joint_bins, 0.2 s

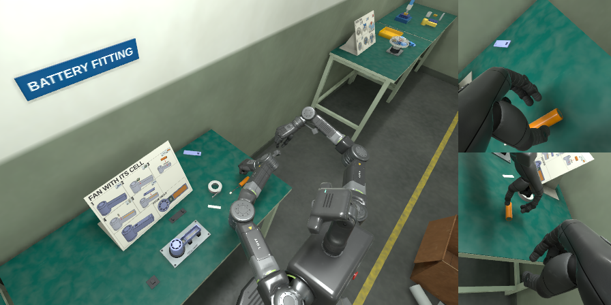R joints 96 71 -74 69 126 -83 -66, 516 -435 146, 6 13 -99, 41 90 14, 8, tips 15 30 124, 15 62 125, 6 44 75, -10 40 66, -21 39 60. L joints 98 -21 -91 55 54 -82 80, 547 -219 62, 0 0 -100, -100 -2 0, 38, tips 15 -20 124, 23 -73 125, 6 -74 125, -10 -40 66, -21 -39 60. Torso joints 194. Base. Camera 94 526 1177, 42 -52 -74, -72 -69 8

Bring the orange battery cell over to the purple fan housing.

128 128 128 129 128 129 129 22 128 128 128 128 128 128 128 128 128 128 128 128 128 128 128 128 129 128 130 128 128 128 101 128 128 128 128 128 128 128 128 128 128 128 128 128 128 128 128 128 128 128
